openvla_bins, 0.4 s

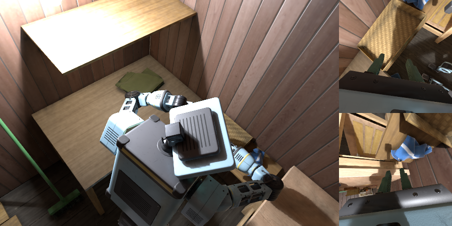R 448 307 1432, 64 53 55, 15 -79 59, 24. L 155 32 1464, 47 42 77, -35 90 -28, 60. Base. Camera 1446, 11 -57 -81

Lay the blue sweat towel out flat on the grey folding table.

139 162 166 122 160 133 49 128 128 128 128 128 128 138 128 128 128
